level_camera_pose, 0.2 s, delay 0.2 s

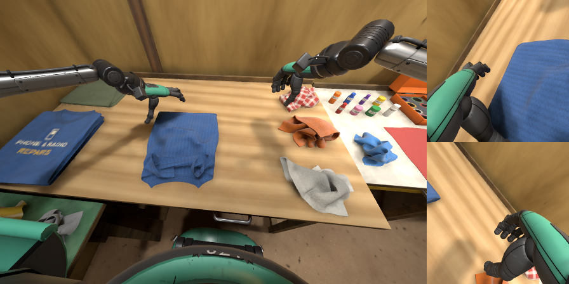R 222 289 407, -2 100 10, -29 -10 95, 52, tips 15 13 124, 21 80 125, 4 80 125, -13 81 121, -28 82 109. L -186 376 426, 1 100 0, -67 1 -74, 96, tips 15 36 107, 21 -130 107, 4 -130 108, -13 -131 105, -31 -125 83. Base. Head 6 46. Camera 1281, -1 80 60, 100 1 0
R556572352498600510471490595052t500500500i500500500m500500500r500500500l500500500 L453594357501600500433501426096t500500500i500500500m500500500r500500500l500500500 B500500500 E500500

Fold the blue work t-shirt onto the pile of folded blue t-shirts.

Rl500499500 L449591361500600501456501410096r500500499
